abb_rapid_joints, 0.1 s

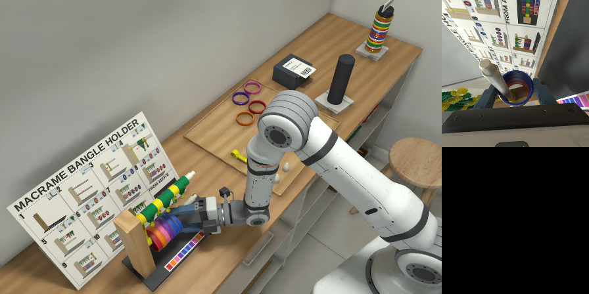R joints -26 54 125 -35 -84 -82, 516 365 100, 48 87 -10, -17 -2 -99, 68. Torso joints 518. Base. Camera 15 547 1015, 54 -36 -76, -56 -83 0
MoveAbsJ [-26.2,54.0,125.3,-34.8,-83.7,-81.9], vmax, fine, tool0;
g_MoveTo 67.7;
Set_torso [517.7];
Set_base [0.0,0.0,0.0];

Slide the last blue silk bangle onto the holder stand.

g_MoveTo 79.7;
